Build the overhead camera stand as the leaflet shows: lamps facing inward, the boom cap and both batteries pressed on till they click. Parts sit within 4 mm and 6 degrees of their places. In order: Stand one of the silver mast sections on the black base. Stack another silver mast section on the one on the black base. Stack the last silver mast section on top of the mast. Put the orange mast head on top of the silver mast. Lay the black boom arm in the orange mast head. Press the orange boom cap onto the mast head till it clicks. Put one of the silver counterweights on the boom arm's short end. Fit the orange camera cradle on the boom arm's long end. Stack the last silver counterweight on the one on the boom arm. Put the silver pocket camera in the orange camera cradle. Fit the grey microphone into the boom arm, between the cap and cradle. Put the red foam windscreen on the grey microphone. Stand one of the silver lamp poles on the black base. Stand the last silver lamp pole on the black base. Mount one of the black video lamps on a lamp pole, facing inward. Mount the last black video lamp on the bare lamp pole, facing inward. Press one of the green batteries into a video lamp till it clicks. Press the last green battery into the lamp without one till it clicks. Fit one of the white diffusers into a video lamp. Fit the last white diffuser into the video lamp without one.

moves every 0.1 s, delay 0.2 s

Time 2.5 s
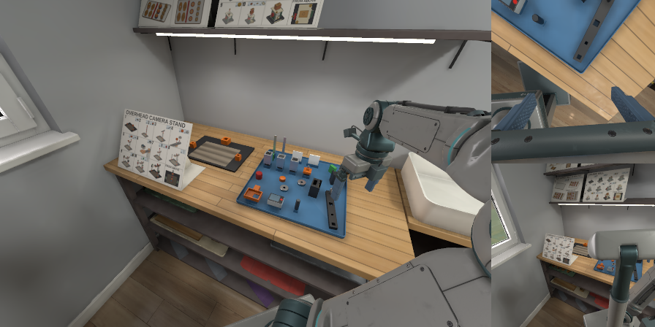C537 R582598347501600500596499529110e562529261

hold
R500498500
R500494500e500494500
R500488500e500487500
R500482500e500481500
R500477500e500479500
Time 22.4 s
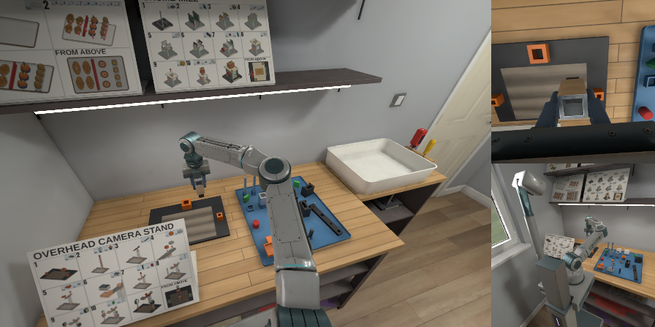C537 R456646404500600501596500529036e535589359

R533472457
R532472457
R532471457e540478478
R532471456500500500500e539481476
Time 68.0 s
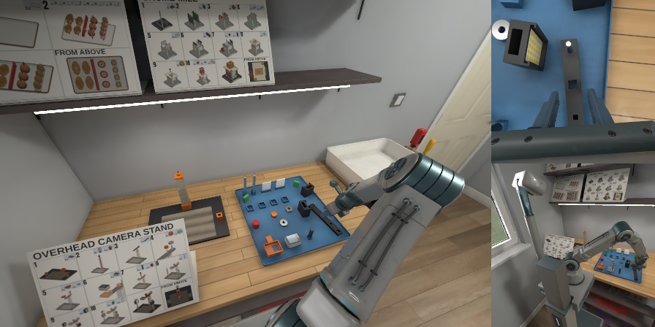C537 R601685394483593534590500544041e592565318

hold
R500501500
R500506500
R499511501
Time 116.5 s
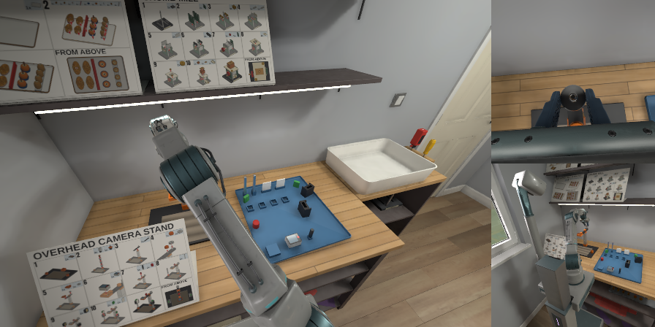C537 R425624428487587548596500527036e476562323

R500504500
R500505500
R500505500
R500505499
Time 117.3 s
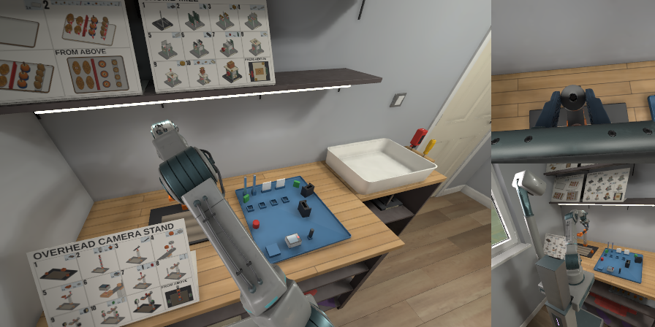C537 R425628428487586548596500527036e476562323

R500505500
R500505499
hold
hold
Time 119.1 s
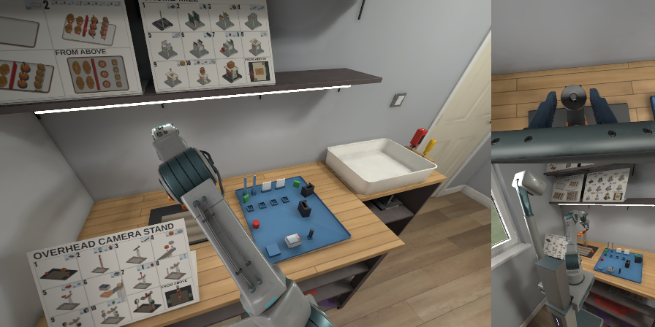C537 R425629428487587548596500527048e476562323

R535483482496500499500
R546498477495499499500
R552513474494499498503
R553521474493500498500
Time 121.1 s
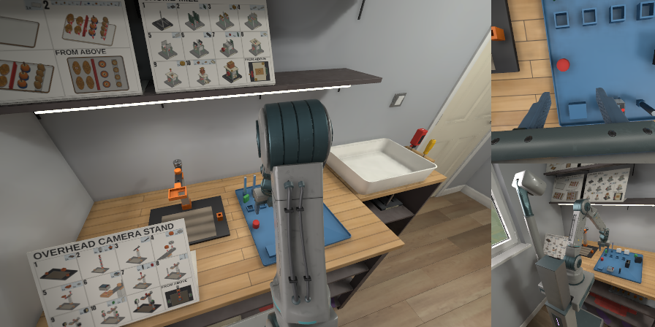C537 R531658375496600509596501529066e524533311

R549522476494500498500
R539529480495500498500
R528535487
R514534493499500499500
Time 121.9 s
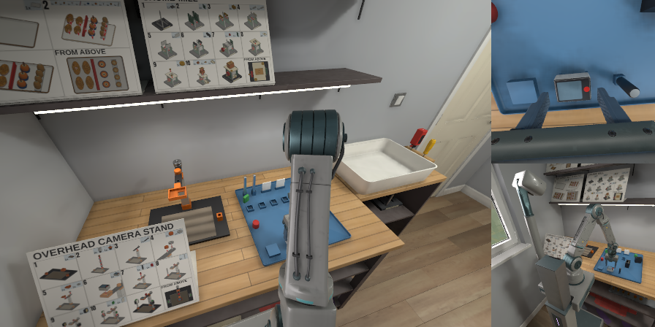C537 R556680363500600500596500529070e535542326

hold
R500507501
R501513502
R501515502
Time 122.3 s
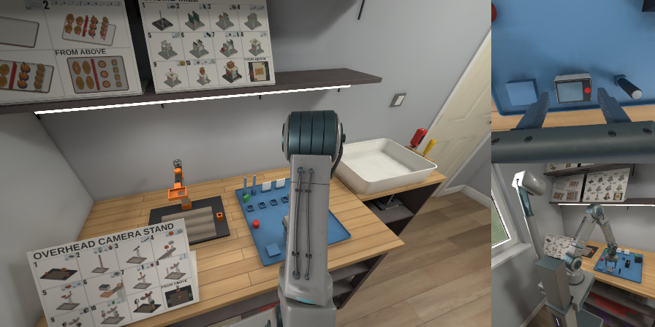C537 R556681363500600500596500529070e536543327

R500513500
R500507499
R500502500
hold
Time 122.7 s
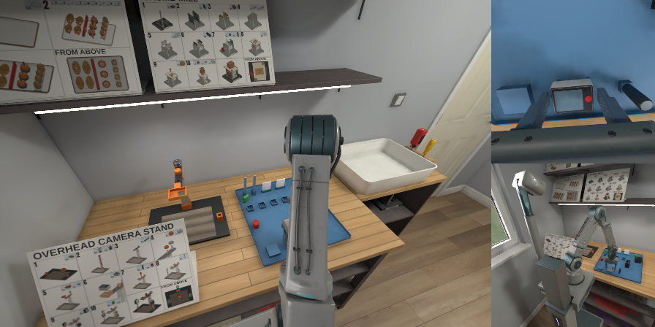C537 R556686363500600500596500529070e538546331

R500500500500500500460
R500500500500500500460
R500500500500500500460
R500500500500500500490
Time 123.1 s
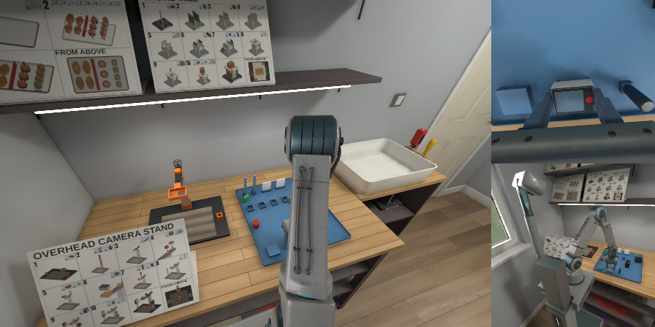C537 R556686363500600500596500529057e538546331

R500500500500500500490
R500500500500500500490
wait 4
R499486500
R497472500
R487461501
R474458503
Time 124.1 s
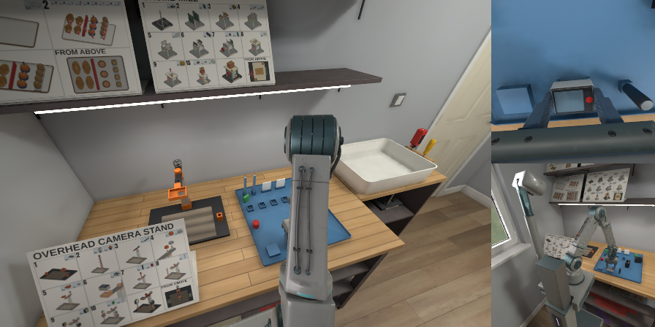C537 R556682363500600500596500529057e535543326

R459462506
R448469507
R444472508
R444472508
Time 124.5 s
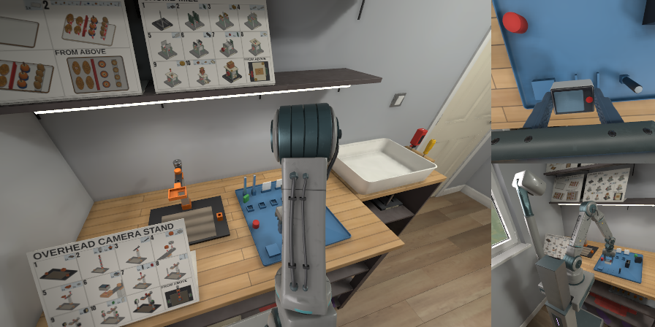C537 R542665365500600500596500529057e524534314

R444472508
R444472508499501501500
R444472508
R444472508
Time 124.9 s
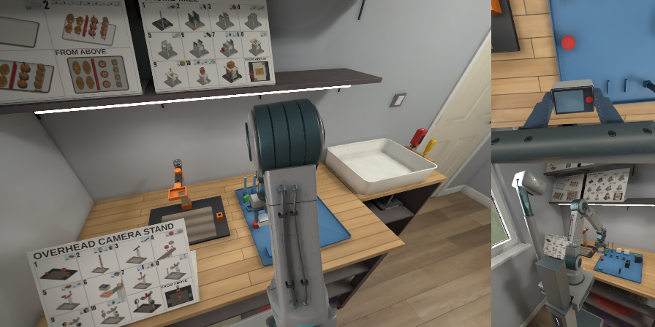C537 R517653369500600500596500529057e516531305

R444472508500500500500
R444472508
R444473508
R444472509500501500500e479505499
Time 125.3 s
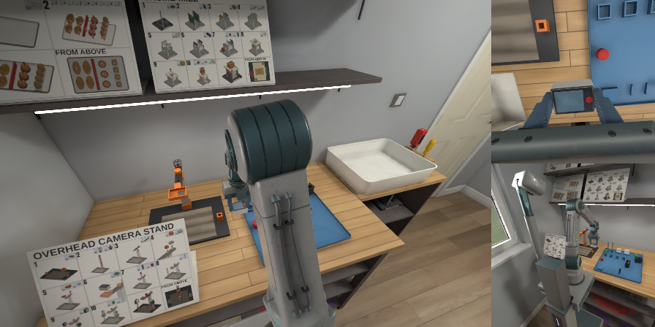C537 R489639373500600499596500528057e509531302

R444472509
R444472508
R444472508
R445474509
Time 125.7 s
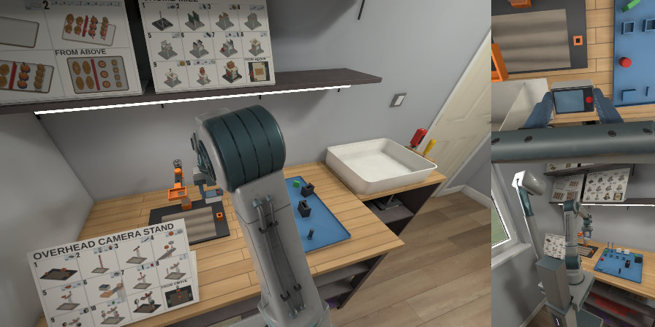C537 R468628376501600499596500527057e500534303

R448484508
R454496507
R472511505501501501500
R489520502
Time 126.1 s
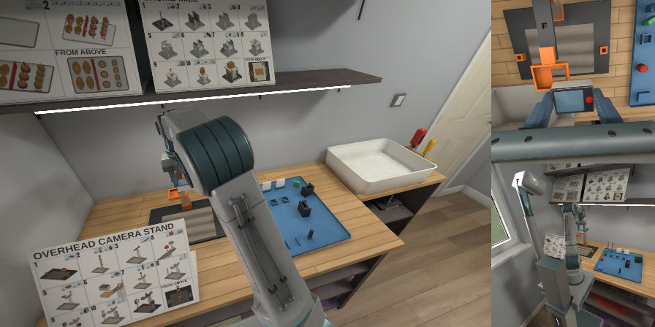C537 R442620380501600499596500528057e489542308

R499515499
hold
hold
hold
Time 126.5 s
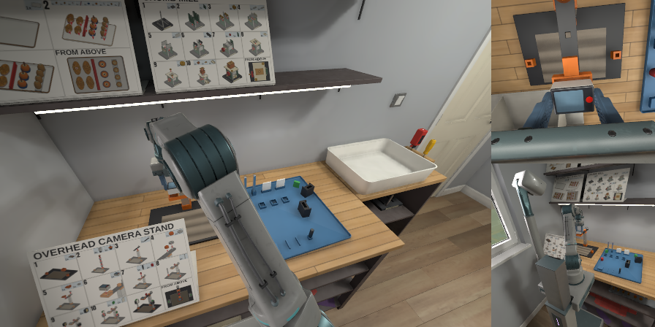C537 R439626380500600500596500527057e487543309

hold
R501501500
R501502500501499500500
R500503499
R500503498501499500500
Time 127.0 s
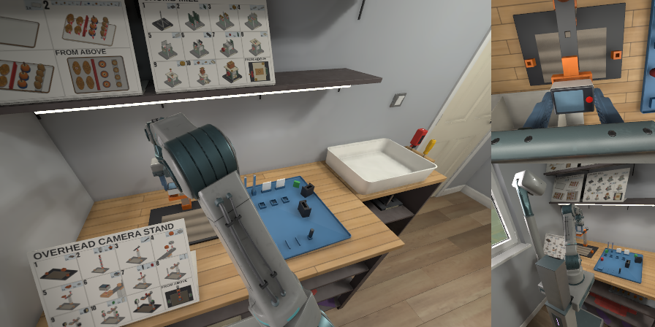C537 R439626380500600500596500527057e487543309

R500503499
R501504500
R501505501
R500504501
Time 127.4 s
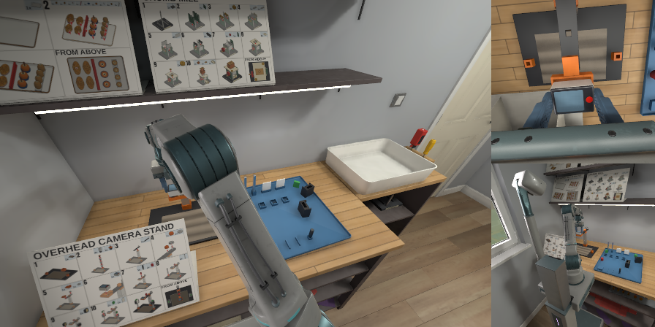C537 R439627380500600501596500528057e487543308

R500504500
R500505500
R500505500
R500504500
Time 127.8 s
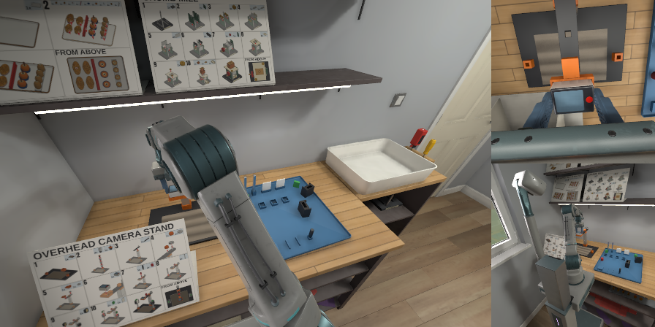C537 R439630380500600501596500528057e487544309

R500502500
hold
hold
R500500500500500500512
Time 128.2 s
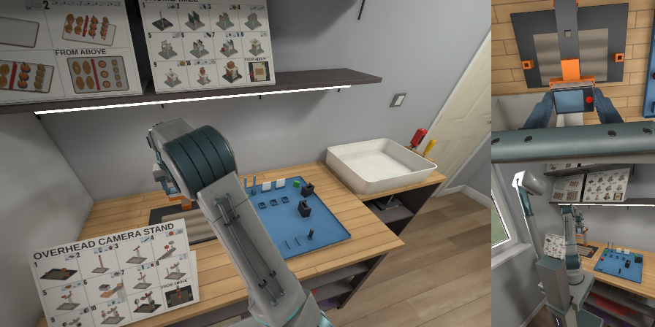C537 R439631380500600501596500528057e486544309

hold
hold
R500500500
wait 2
R501488500
R504476500500500500497
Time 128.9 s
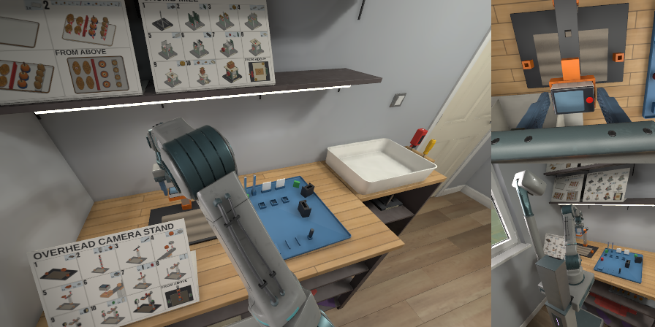C537 R439631380500600501596500528069e486544309

R517469499501500500500
R531472498502500501497
R545489496502500501500
R553507496502500501496
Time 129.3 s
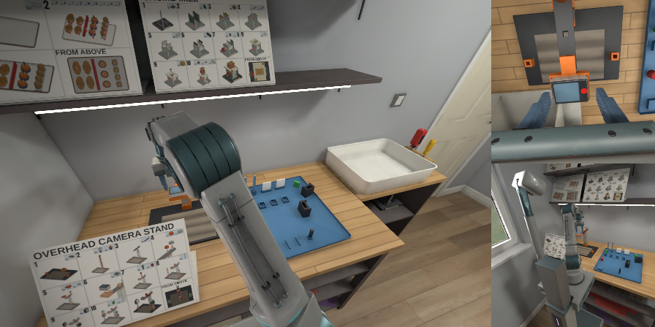C537 R444621380499600503596500528063e493538305

R556516496502500500500
R556518496502500500497
R555519496503500501500
R555519496503499501496
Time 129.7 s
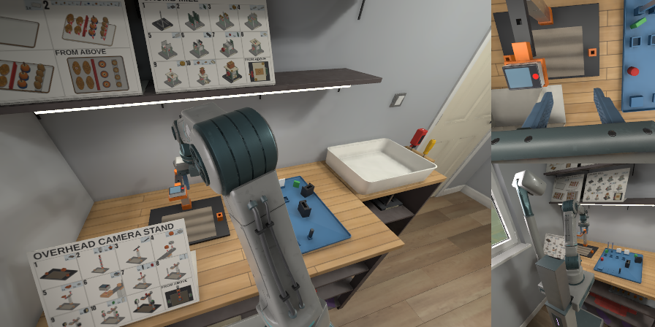C537 R466624378498600506596500528056e505532299

R556519496503499500500
R556519496502500500497
R555519496502500501500
R555519496503500501496
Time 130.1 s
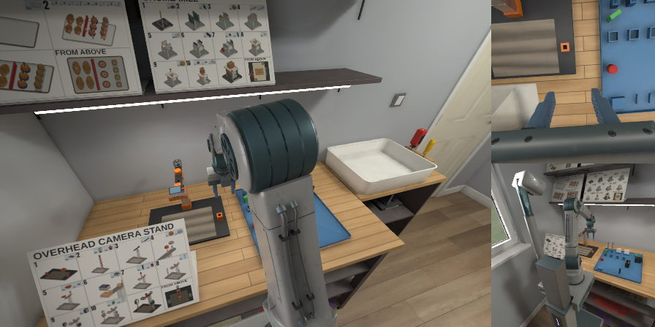C537 R491632376497599511596500529049e514528296

R555519496503500500500
R555518496503500500497
R555518497503500501500
R555518497503500501496
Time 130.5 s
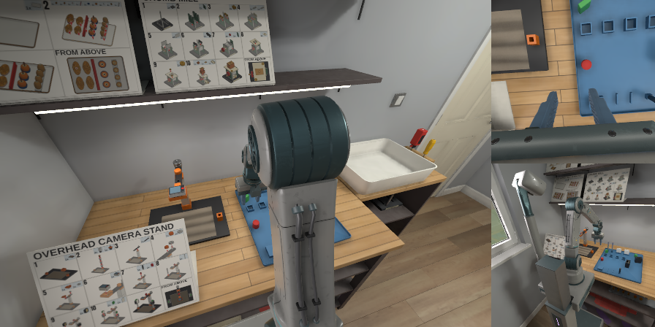C537 R515641375495599514596500529042e521527297

R555519497
R555519496502500500496
R555519497503499501500
R556518496503499501497
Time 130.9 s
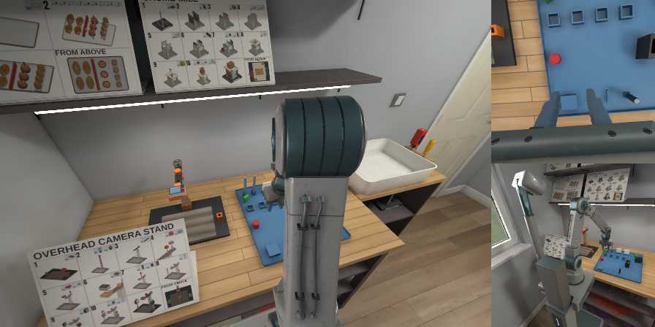C537 R540649373494598518596500529034e529529302

R556519496503500500500e525509518
R553520497503500500500e527511519
R543526498
R532532498502500500500
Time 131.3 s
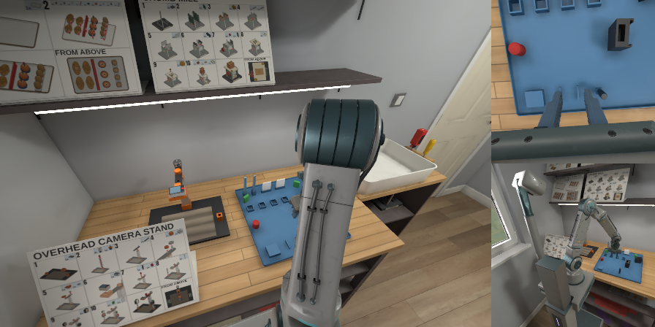C537 R564657371493597522596500530031e541533310

R517531499
R506524499501500500497
R500513500500500500497
R499504500500500499497
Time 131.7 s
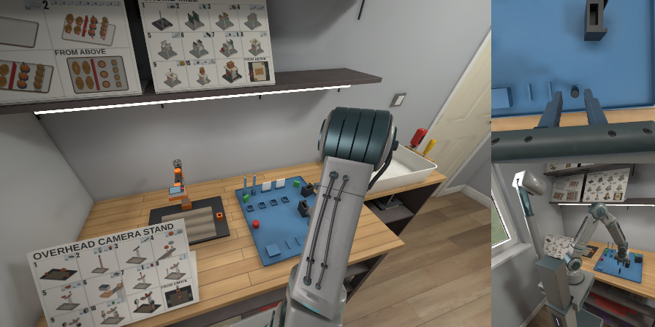C537 R576670370492597524595500530031e552539318

R499500500
hold
hold
hold
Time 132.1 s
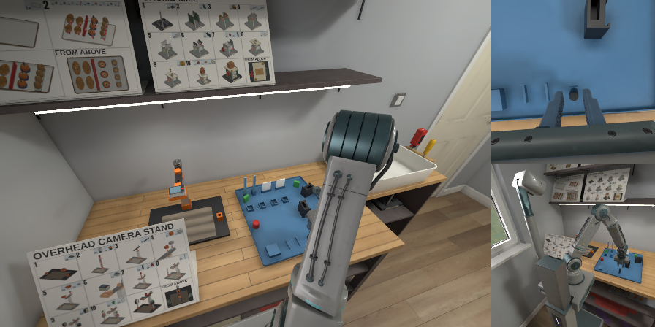C537 R576672370493597525595500530028e552540318

R500507500
R501514500
R501519500500500501500
R501520500
R500518499
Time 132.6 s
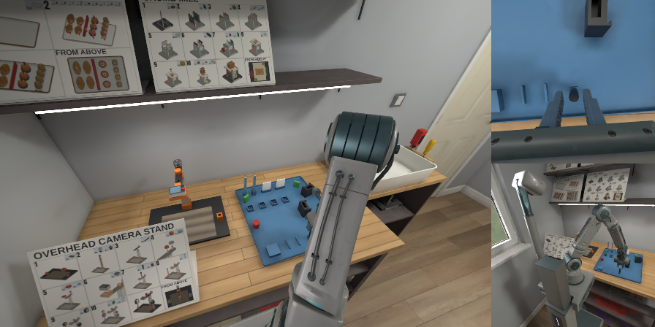C537 R576676370492597524595500530028e557543321

R500513500
R500507500
hold
hold
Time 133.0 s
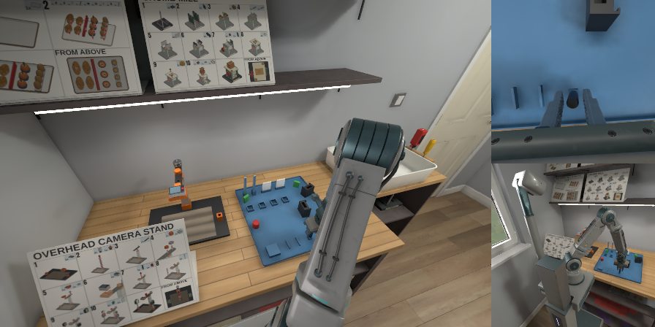C537 R576683370492597525595501530028e562546323

R499499500500500500472
hold
R500500500
hold
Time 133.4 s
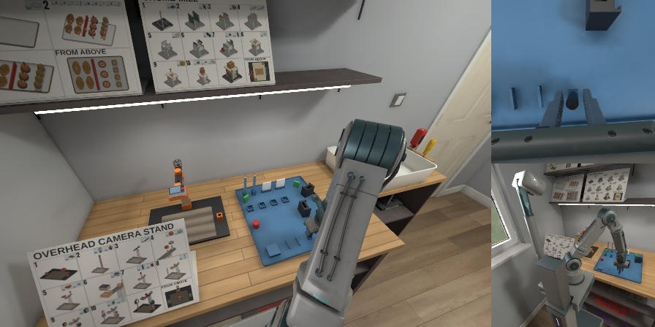C537 R576684370492597525595500530015e562546323

hold
hold
R500487500
R497474501
R484466503
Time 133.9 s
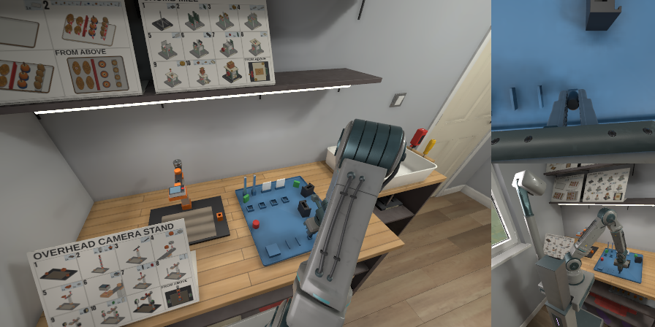C537 R576682370492597525595501530015e560545322

R469465506
R456470509
R447476511
R444479512
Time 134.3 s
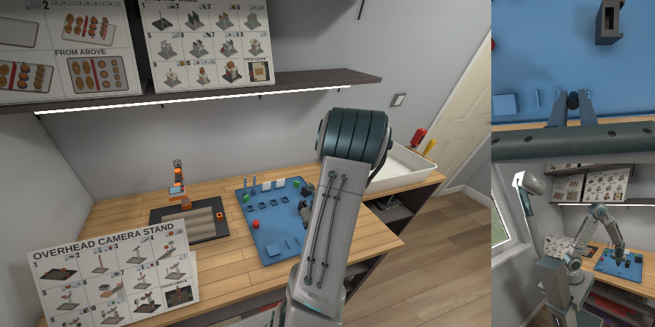C537 R561666374492597525595500530015e544536316

R444479512500501500500
R444478512
R444478512e466495485
R444478512e468496486
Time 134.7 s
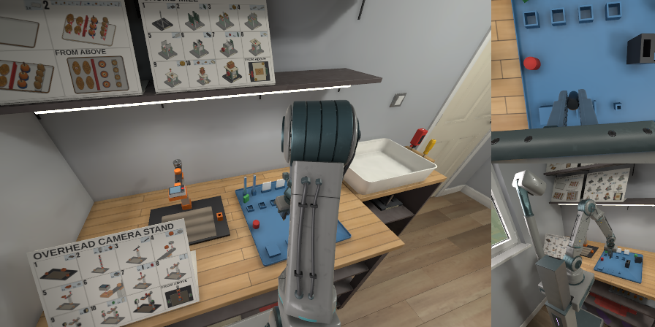C537 R539658379493597525596500529015e528532310

R443478512
R444478512
R444479513500501501500
R444478513
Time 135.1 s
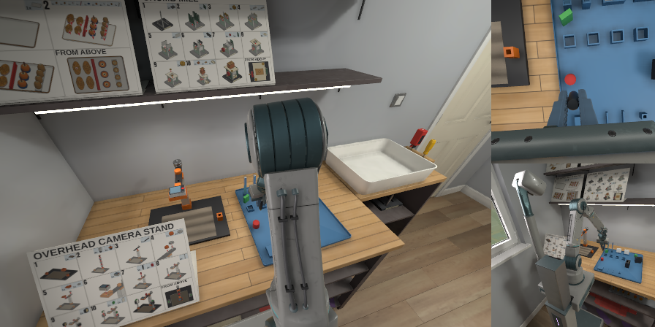C537 R514648384493597525596500529015e515531304

R444478512
R444478512500500500500
R444478513
R444478513
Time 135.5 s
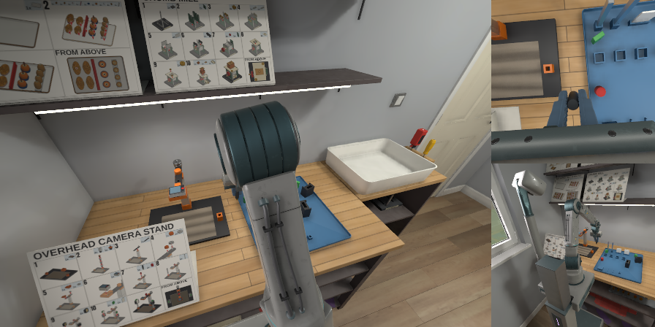C537 R490638389493597525596500528015e506532302

R444478513e473511502
R444478513500501500500
R444478512
R445478513
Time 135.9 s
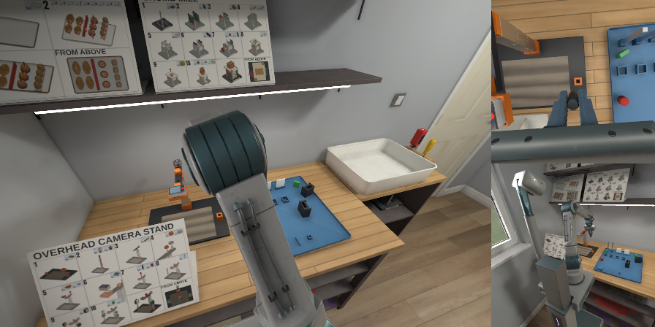C537 R465628395493597524596500528015e494537303

R445479513
R447485512
R452494510
R470507507
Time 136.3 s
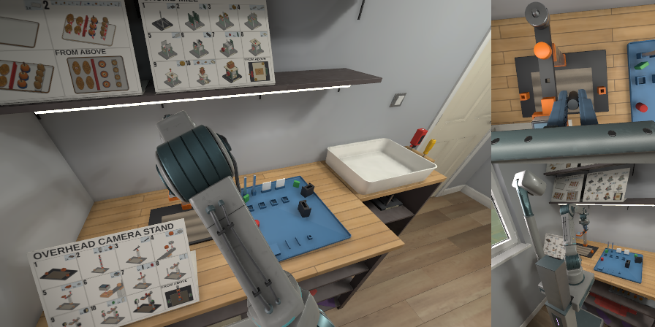C537 R441620400493597524596500528015e483545308

R489518503
R500514501
hold
hold
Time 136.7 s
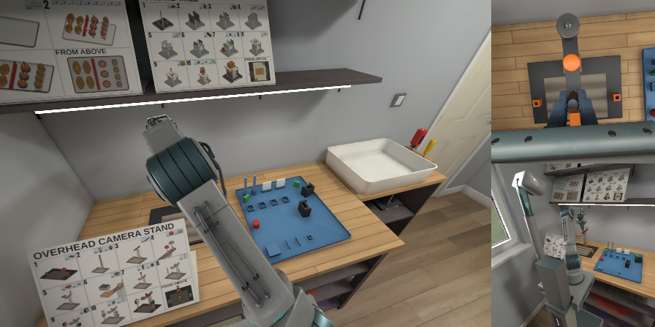C537 R433625402493597524596500528015e478550311

hold
R500500500
R500501500
R500503500
R500503499
R500503499
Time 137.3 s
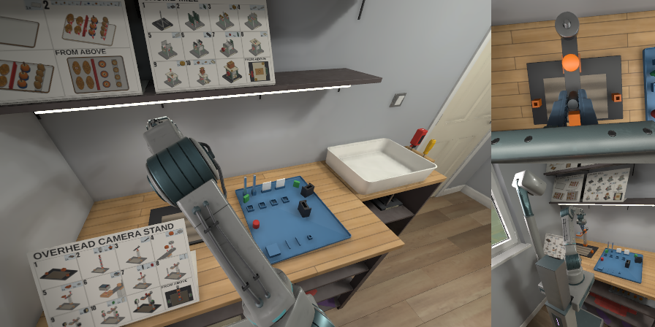C537 R433625402493597525596500528015e478550311

R500504500
R501505500
R501505500
R500505500
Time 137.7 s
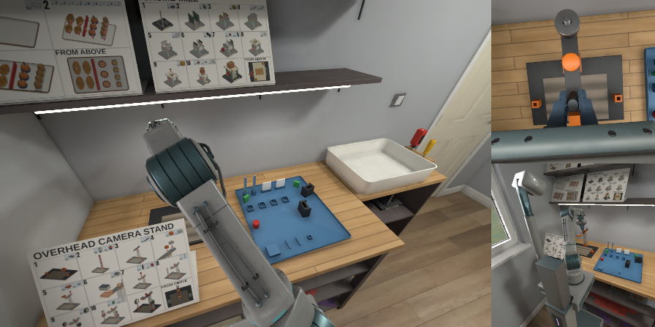C537 R433627402493597525596500528015e478551311

R500506501
R500505500
R500505500
R500504500
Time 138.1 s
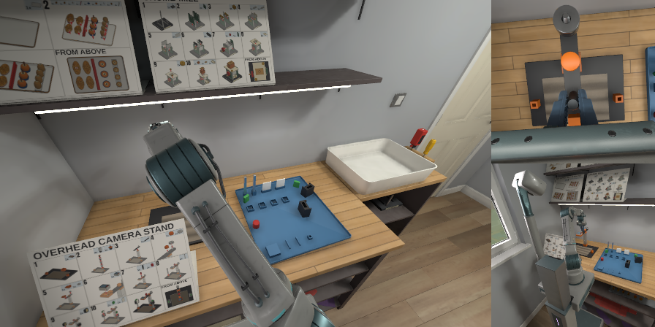C537 R433629402493597524596500528015e478551312

R500503500
hold
hold
R500500500
hold
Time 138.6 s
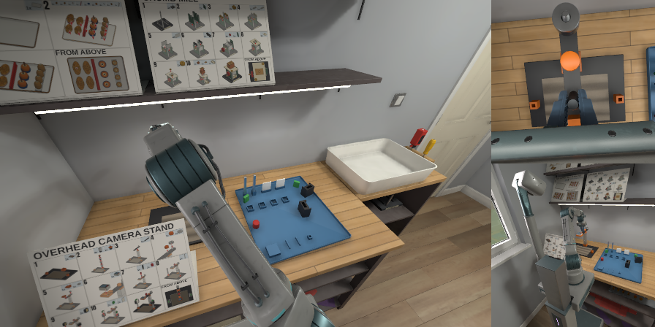C537 R433630402493597525596500528015e478551312

hold
hold
R500500501500500500512
hold
R500500500
